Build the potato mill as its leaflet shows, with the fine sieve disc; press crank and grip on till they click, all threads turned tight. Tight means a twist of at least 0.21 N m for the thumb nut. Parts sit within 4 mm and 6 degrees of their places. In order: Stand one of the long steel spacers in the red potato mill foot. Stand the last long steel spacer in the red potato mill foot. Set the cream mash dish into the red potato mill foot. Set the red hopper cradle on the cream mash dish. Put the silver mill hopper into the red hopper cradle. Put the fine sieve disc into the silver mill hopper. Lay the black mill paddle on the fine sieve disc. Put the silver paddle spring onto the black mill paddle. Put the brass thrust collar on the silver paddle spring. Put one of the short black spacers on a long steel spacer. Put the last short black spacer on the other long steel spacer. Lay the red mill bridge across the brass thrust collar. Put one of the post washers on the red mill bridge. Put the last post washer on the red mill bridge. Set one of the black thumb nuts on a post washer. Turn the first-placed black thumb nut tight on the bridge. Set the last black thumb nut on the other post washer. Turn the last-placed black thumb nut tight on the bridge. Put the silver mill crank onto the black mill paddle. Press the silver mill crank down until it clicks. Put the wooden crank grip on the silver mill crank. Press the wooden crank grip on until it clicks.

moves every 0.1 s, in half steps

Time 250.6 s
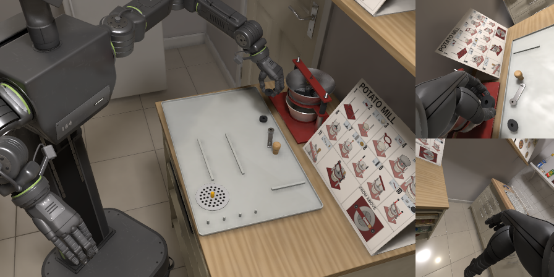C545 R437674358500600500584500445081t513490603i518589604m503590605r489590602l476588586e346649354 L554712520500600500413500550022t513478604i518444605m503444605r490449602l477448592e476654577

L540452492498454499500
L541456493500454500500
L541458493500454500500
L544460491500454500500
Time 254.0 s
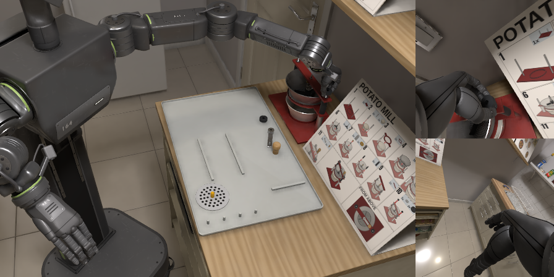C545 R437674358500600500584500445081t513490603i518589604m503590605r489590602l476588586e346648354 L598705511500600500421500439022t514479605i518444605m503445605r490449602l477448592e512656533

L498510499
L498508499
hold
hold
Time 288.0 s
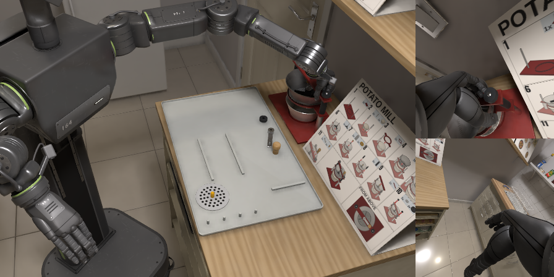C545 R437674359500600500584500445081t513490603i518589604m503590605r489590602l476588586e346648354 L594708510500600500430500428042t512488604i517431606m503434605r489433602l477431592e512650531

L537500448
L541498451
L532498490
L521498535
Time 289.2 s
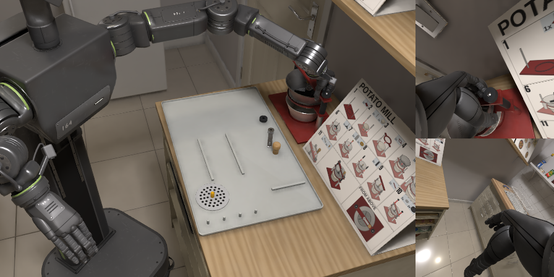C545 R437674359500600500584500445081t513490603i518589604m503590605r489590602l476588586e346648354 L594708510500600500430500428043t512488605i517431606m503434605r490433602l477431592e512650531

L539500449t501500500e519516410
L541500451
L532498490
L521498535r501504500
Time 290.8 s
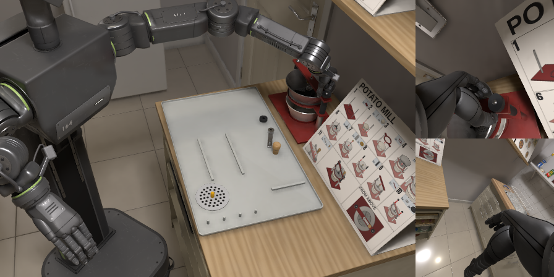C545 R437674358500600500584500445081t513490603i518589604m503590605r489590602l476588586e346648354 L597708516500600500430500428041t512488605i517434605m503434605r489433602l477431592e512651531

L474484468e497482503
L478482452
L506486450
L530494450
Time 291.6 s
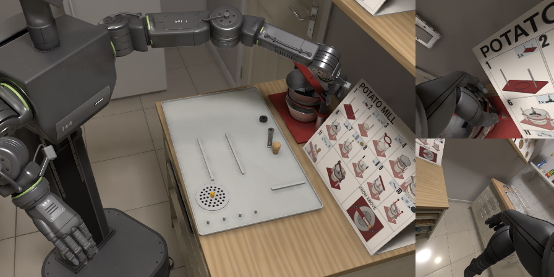C545 R437674358500600500583500445081t513490603i518589604m503590605r489590602l476588586e346648354 L602706504499600500430500428042t513488605i517434605m503433605r489433602l477431592e515652516

L491500568
L474498557
L464500542
L458500515e483482555
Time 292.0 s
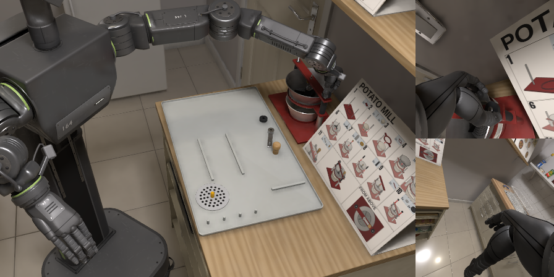C545 R437674358500600500583500445081t513490603i518589604m503590605r489590602l476588586e345648354 L600706513500600500430500428045t518491605i517434605m503433605r489433602l477431592e513651527

L455500481t493496500
L472498457
L503498451t499499500
L530500450t501500500
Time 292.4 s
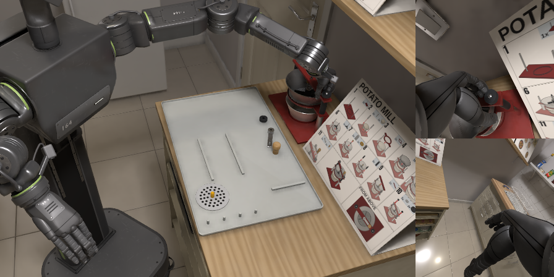C545 R437674359500600500584500445081t513490603i518589604m503590605r489590602l476588586e346648354 L595706509500600500430500428043t511488605i517430606m503433605r489433602l477431592e512649529

L540500447
L536500467
L527500514m501505499
L514502554m500501500
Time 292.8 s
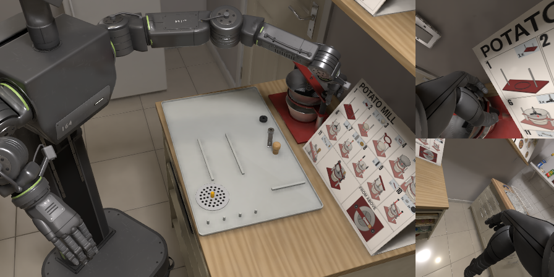C545 R437674358500600500583500445081t513490603i518589604m503590605r489590602l476588586e346648354 L602706504499600500430500428042t512488605i517434605m503433605r489433602l477431592e515652516

L494500567
L476498556
L464498540
L456498515e485482556
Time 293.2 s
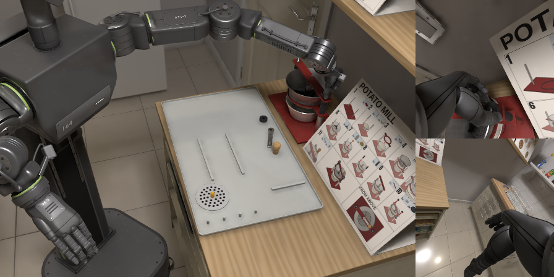C545 R437674358500600500583500445081t513490603i518589604m503590605r489590602l476588586e345648354 L600706513500600500430500428045t520491605i517434605m503433606r489433602l477431592e513651527

L453498483t492496500e488484536
L470498458e499486498
L505500452t499499500
L532500451
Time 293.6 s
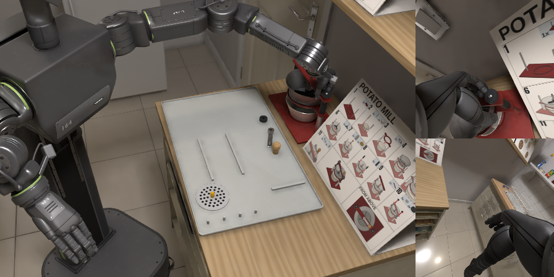C545 R437674359500600500584500445081t513490603i518589604m503590605r489590602l476588586e346648354 L595706509500600500430500428043t512487605i517430606m503433606r489433602l477431592e512649529

L542500447
L536500467
L527498514t501501500m501504499
L512502553
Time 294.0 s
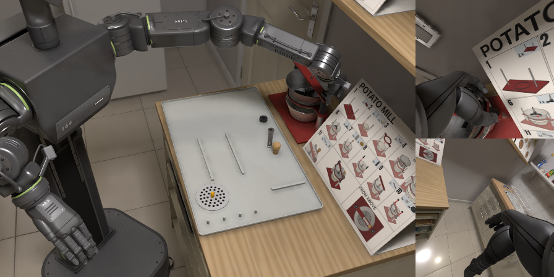C545 R437674358500600500583500445081t513490603i518589604m503590605r489590602l476588586e346648354 L602706504499600500430500428042t512488605i517434605m503433606r489433602l477431592e515652516

L494500567
L476498556
L464498540
L456498515t496498499
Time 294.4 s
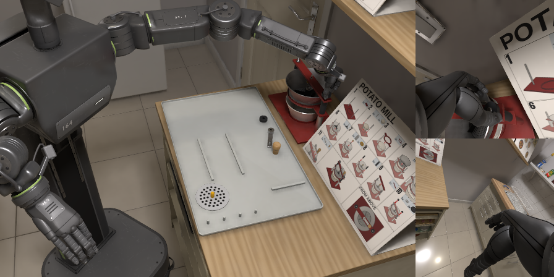C545 R437674358500600500583500445081t513490603i518589604m503590605r489590602l476588586e345648354 L600706513500600500430500428045t519492605i517434605m503434605r489433602l477431592e513651527

L453500483t492496499
L470498458
L503498451t500499500e513498454
L530500450t501500500e520508420
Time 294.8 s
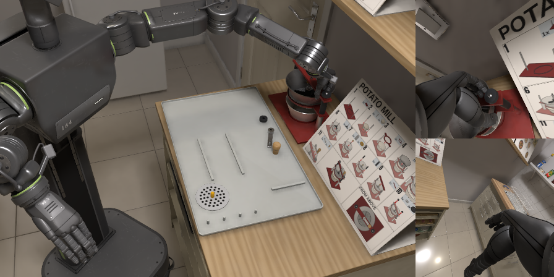C545 R437674359500600500584500445081t513490603i518589604m503590605r489590602l476588586e346648354 L595706510500600500430500428043t512488604i517430606m503434605r489433602l477431592e512649530

L542498445e519516402
L538498467i501504500m501502500e513518416
L527498514i500501500m501504500
L513500551m500501500
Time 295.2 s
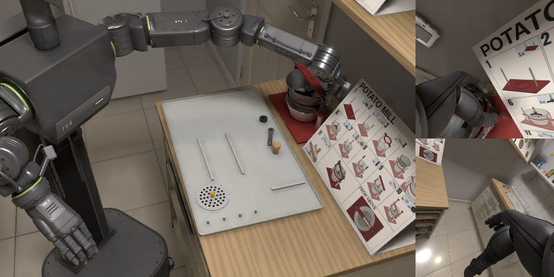C545 R437674358500600500583500445081t513490603i518589604m503590605r489590602l476588586e346648354 L602706504499600500430500428041t513488604i518434606m503433605r489432602l477431592e515652516

L493500564i500499500
L476500556
L464498540
L458498515
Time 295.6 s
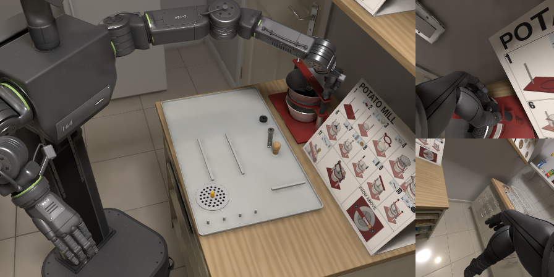C545 R437674358500600500583500445081t513490603i518589604m503590605r489590602l476588586e345648354 L600707513500600500430500429045t519491604i518433606m503433605r489433602l477431592e513650527

L453498483t492496500
L470498458
L505498452t499499500
L532500451
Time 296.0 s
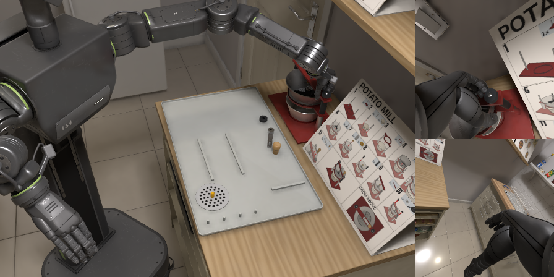C545 R437674359500600500584500445081t513490603i518589604m503590605r489590602l476588586e346648354 L594706510500600500430500428043t512487604i517431606m503433605r489433602l477431592e512649529

L542500445t501501500i500504500
L536498467
L527498514m501504499
L512500553
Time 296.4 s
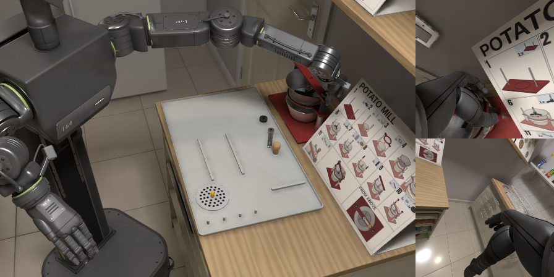C545 R437674358500600500583500445081t513490603i518589604m503590605r489590602l476588586e346648354 L602707504499600500430500428042t512488604i518434606m503433605r489432602l477431592e515653516

L493498564
L474498555e488482567
L464498540m500499500
L458500515
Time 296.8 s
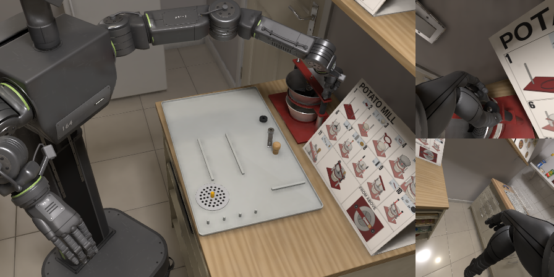C545 R437674358500600500583500445081t513490603i518589604m503590605r489590602l476588586e345648354 L600706513500600500430500429045t518492605i518434606m504434605r489433602l477431592e513650527

L453500483t494496500
L471498457
L503500451t499499500
L532498451
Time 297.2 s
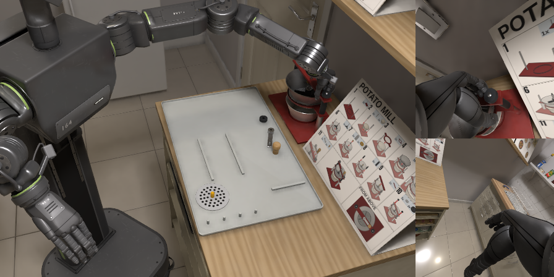C545 R437674359500600500584500445081t513490603i518589604m503590605r489590602l476588586e346648354 L595707509500600500430500428044t512488604i517430606m504433605r489433602l477431592e512649530

L542500445t501500500
L536498467m501503500
L527500514m500504500
L513500551
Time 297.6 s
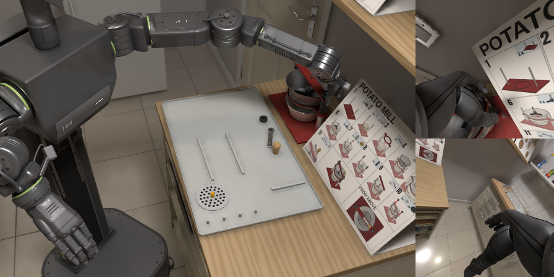C545 R437674358500600500583500445081t513490603i518589604m503590605r489590602l476588586e346648354 L602707504499600500430500428042t513488604i517434606m504433605r489432602l477431592e515653516

L493498564
L474498555e485482569
L464498542
L466500526m500499500
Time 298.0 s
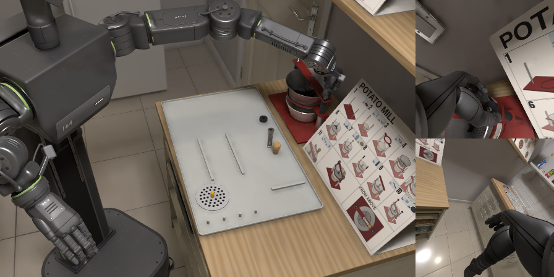C545 R437674358500600500583500445081t513490603i518589604m503590605r489590602l476588586e345648354 L600707513500600500430500429045t518491605i517434606m503434605r489433602l477431592e513650527

L477500516t493496500
Lt496496500
Lt499499500
hold
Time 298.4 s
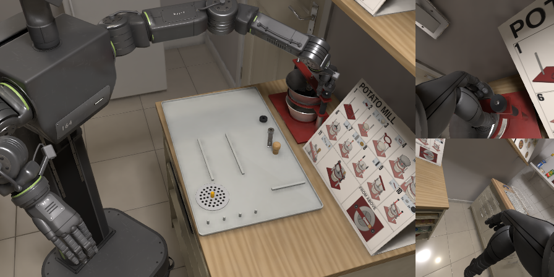C545 R437674358500600500584500445081t513490603i518589604m503590605r489590602l476588586e346648354 L597707516500600500430500428041t511487605i517434606m503433605r489433602l477431592e512650531

Lt501501500
L489498489
L474498468
L480498453
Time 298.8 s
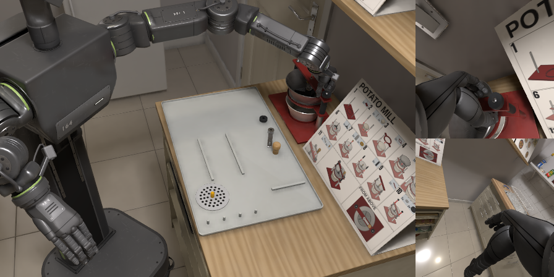C545 R437674358500600500584500445081t513490603i518589604m503590605r489590602l476588586e345648354 L595707513500600500430500428042t512488605i517434606m503433605r489433602l477431592e512649532

L506498450
L530498452
L539498449
L536498468m501503500
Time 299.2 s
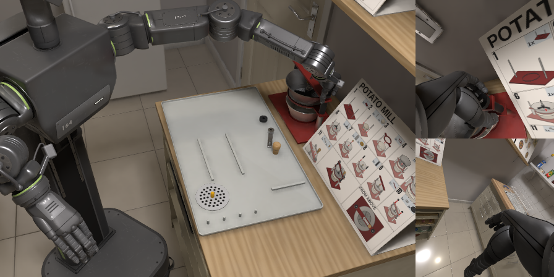C545 R437674359500600500584500445081t513490603i518589604m503590605r489590602l476588586e346648354 L599707505499600500431500428044t512488605i517433606m503430606r489431602l477431592e514651521

L527498514m501505500
L513498551m500502500
L493498564
L476498556e489484563
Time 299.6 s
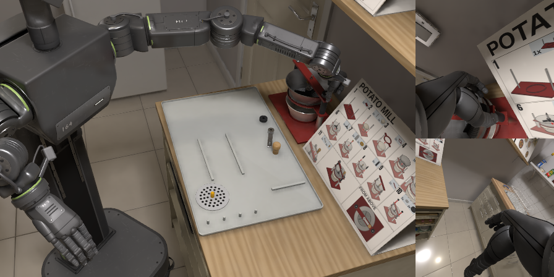C545 R437674358500600500583500445081t513490603i518589604m503590605r489590602l476588586e345648354 L602707510500600500430500428042t512488605i517434606m503434605r489433602l477431592e514653520

L464500542e488480565
L458500515
L453500483t494496500
L472498457
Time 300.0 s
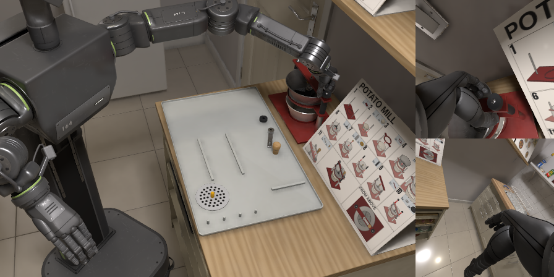C545 R437674358500600500584500445081t513490603i518589604m503590605r489590602l476588586e345648354 L596707513500600500430500428043t513489605i517434606m503434605r489433602l477431592e512649531

L503498451t500499500
L530498450
L540500447
L536498467
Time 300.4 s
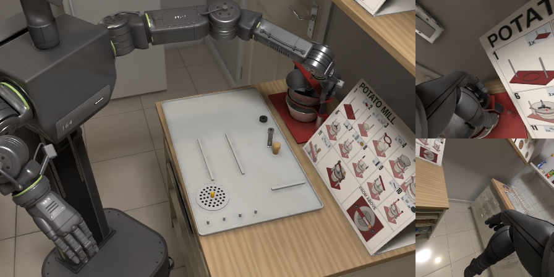C545 R437674359500600500584500445081t513490603i518589604m503590605r489590602l476588586e346648354 L599707505499600500431500428044t512488605i517433606m502430606r489431602l477431592e514651521

L530498512m501504499
L513498551
L493498564
L474498555
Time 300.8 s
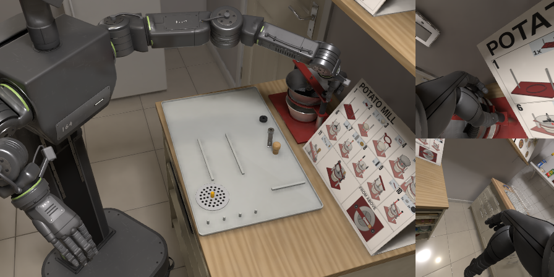C545 R437674358500600500583500445081t513490603i518589604m503590605r489590602l476588586e345648354 L602707508499600500430500428041t512488605i517434606m503434605r489433602l477431592e514653520

L464498540
L458500515e485482554
L455500483t494496500e491484533
L470500458e501488496
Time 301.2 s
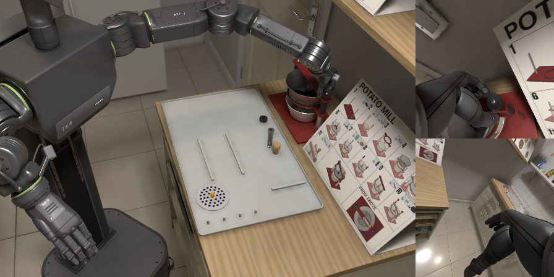C545 R437674358500600500583500445081t513490603i518589604m503590605r489590602l476588586e345648354 L596707513500600500430500428042t513489605i517434606m503434605r489433602l477431592e512649531

L503498451t500499500
L530498450
L542498445
L536500467
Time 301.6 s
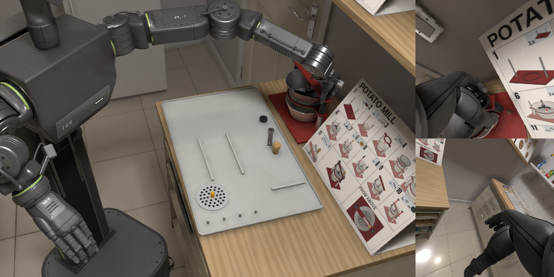C545 R437674359500600500584500445081t513490603i518589604m503590605r489590602l476588586e346648354 L599707505500600500431500428043t513488605i517433606m503430605r489431602l477431592e514651521

L527498514
L513498551m500501500
L493496564
L474498555
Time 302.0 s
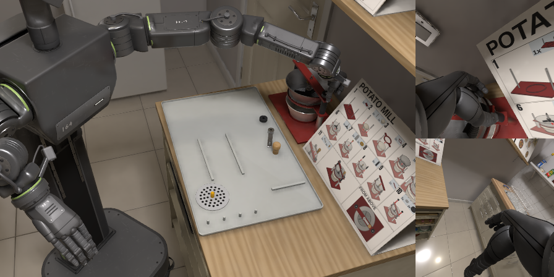C545 R437674358500600500583500445081t513490603i518589604m503590605r489590602l476588586e345648354 L602707510500600500430500428041t513487605i517434606m503434605r489433602l477431592e514652520

L464500542
L458500515
L455500483t493496499e491486533
L472498459e499488498
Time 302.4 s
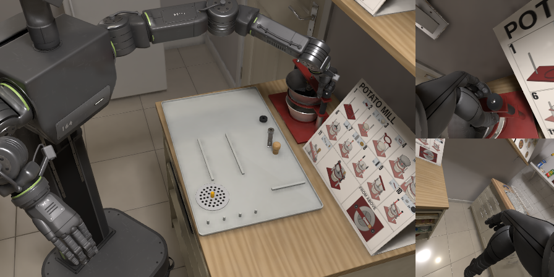C545 R437674358500600500584500445081t513490603i518589604m503590605r489590602l476588586e345648354 L596707513500600500430500428042t513488605i517434606m503434605r489433602l477431592e512650531

L503500451t499500500
L530498450
L540500445
L536498467t501500500
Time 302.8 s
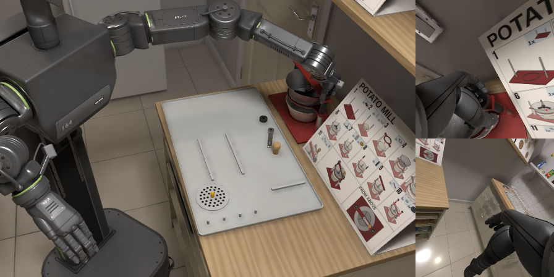C545 R437674359500600500584500445081t513490603i518589604m503590605r489590602l476588586e346648354 L599707505500600500431500428044t512488605i517433606m503430606r489431602l477431592e514651521

L527498514m501504500
L513498551
L492498564
L474500555
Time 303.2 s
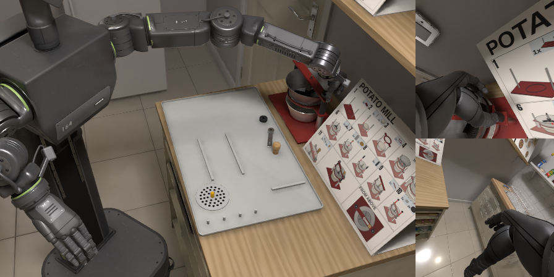C545 R437674358500600500583500445081t513490603i518589604m503590605r489590602l476588586e345648354 L602707510500600500430500428042t513488604i517434606m504434605r489433602l477431592e514653520

L464500542m500499500
L458500515e488482553
L455498483t494496500
L471498457
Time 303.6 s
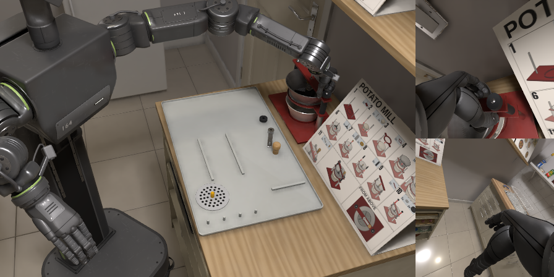C545 R437674358500600500584500445081t513490603i518589604m503590605r489590602l476588586e345648354 L596707513500600500430500428043t513489605i517434606m504433605r489433602l477431592e512649531

L503498451t500499500
L530500450
L542500445
L538498467m500503500
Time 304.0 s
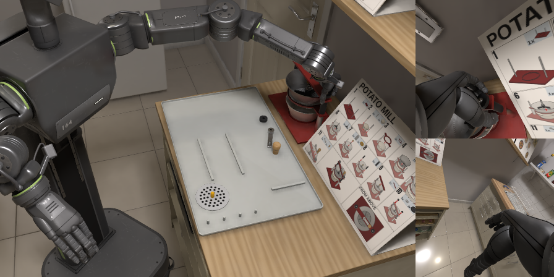C545 R437674359500600500584500445081t513490603i518589604m503590605r489590602l476588586e346648354 L599708505499600500431500428044t513488605i517433606m503430606r489431602l477431592e514651521

L527498514m500505499
L511498551m500502500r501504500
L492498566
L474498555m500499500
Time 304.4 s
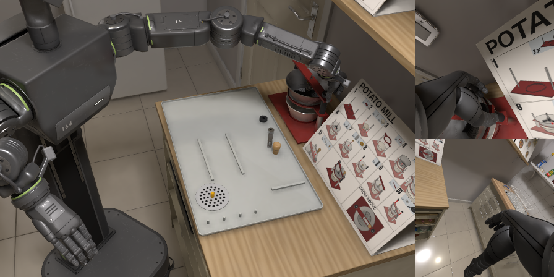C545 R437674358500600500583500445081t513490603i518589604m503590605r489590602l476588586e345648354 L602707510500600500430500428041t513488605i517434606m503434605r489433602l477431592e514653520

L464500540
L458500515t497499500e488482553
L455500483t494496500
L472498459
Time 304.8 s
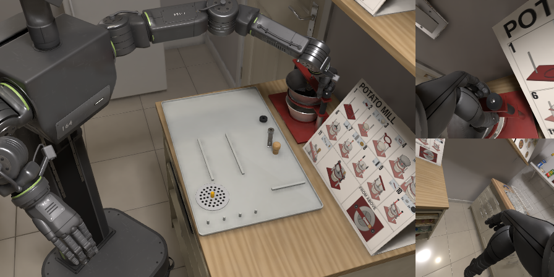C545 R437674358500600500584500445081t513490603i518589604m503590605r489590602l476588586e345648354 L597708514500600500430500428043t513489605i517434606m503433605r489433602l477431592e512649531

L503498451t499499500
L530498450
L542500445
L538498467t501500500
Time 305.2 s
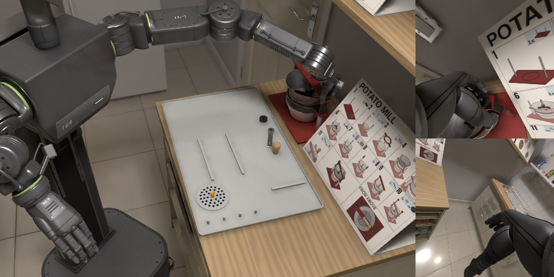C545 R437674359500600500584500445081t513490603i518589604m503590605r489590602l476588586e346648354 L599708505499600500431500428043t512488605i517433606m503430606r489431602l477431592e514651521

L527498514m501504500
L511498551
L493498564
L474498555
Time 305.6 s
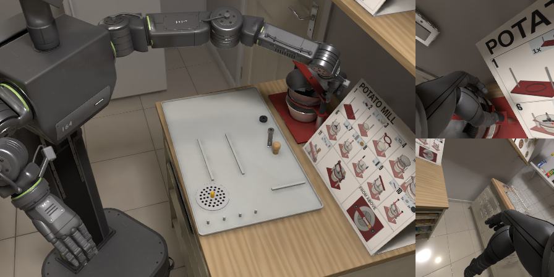C545 R437674358500600500583500445081t513490603i518589604m503590605r489590602l476588586e345648354 L602708510500600500430500428041t513488605i517434606m504434606r489433602l477431592e514653520

L464498540
L467500528t497499500e486484552
L479500517t493496500
hold
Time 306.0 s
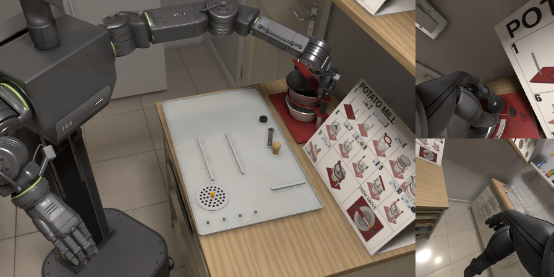C545 R437674358500600500584500445081t513490603i518589604m503590605r489590602l476588586e345648354 L597708515500600500430500428042t513489605i517434606m504434606r489433602l477431592e512650531

L496498501
Lt501500500
hold
hold
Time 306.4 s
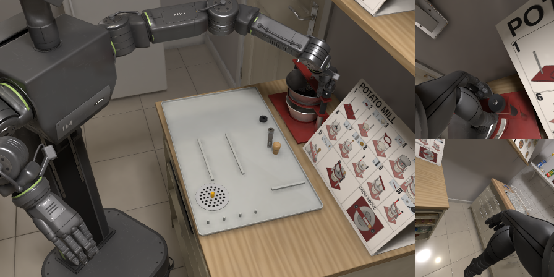C545 R437674358500600500584500445081t513490603i518589604m503590605r489590602l476588586e346648354 L597708515500600500430500428041t512488605i517434606m504434606r489433602l477431592e512650531

L481498478
L472498457
L490498447
L520498452
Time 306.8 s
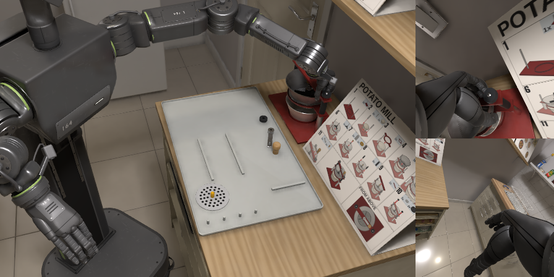C545 R437674358500600500584500445081t513490603i518589604m503590605r489590602l476588586e346648354 L594708511500600500430500428042t513488605i517433606m504434606r489433602l477431592e512649530

L537498450
L540500453m500501499
L532500490
L522498533m500503499
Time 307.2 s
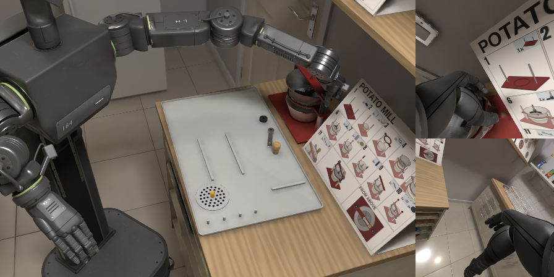C545 R437674359500600500584500445081t513490603i518589604m503590605r489590602l476588586e346648354 L600708504499600500430500428042t513488605i517434606m503433605r489429602l477431592e515653516

L502496561
L483498562m500500501
L468498549e487480569
L460498531
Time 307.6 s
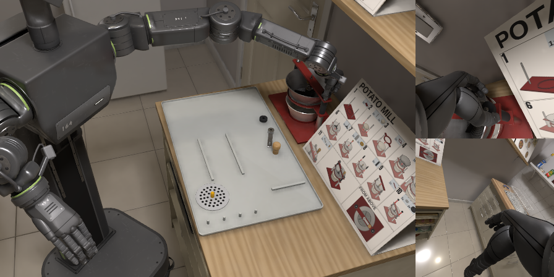C545 R437674358500600500583500445081t513490603i518589604m503590605r489590602l476588586e345648354 L600708513500600500430500429044t517490605i517434606m503434606r489433602l477431592e514652525

L457500498t495497500
L459500468t495496499m500500499
L488498453t499499500
L518500451
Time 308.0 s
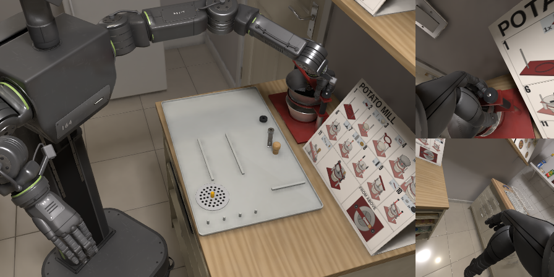C545 R437674359500600500584500445081t513490603i518589604m503590605r489590602l476588586e345648354 L594708510500600500430500428042t512487605i517432606m503434605r489433602l477431592e512649530

L537500448
L541500451
L532498488
L522498533m501503500
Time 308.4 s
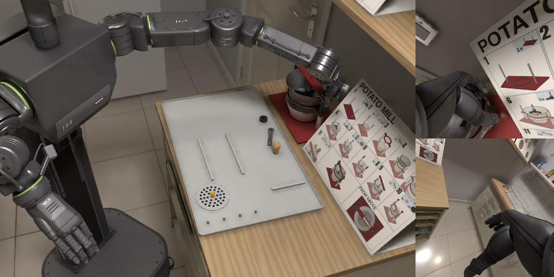C545 R437674358500600500584500445081t513490603i518589604m503590605r489590602l476588586e346648354 L601708503499600500430500428042t512488605i517434606m503433605r489431602l477431592e515653516

L502496561
L482498564
L468498549e487480569
L460500531m499499500
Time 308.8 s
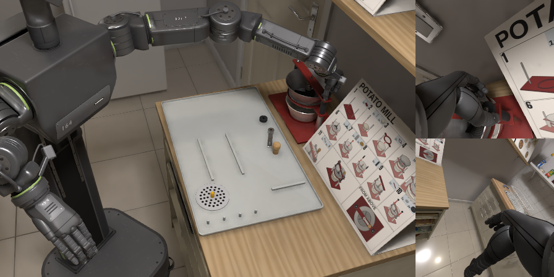C545 R437674358500600500583500445081t513490603i518589604m503590605r489590602l476588586e345648354 L600708513500600500430500429044t517491605i517434606m504434605r489433602l477431592e514652525

L457500498t495497499
L459498468t496496499
L488498453t499499499
L518498451
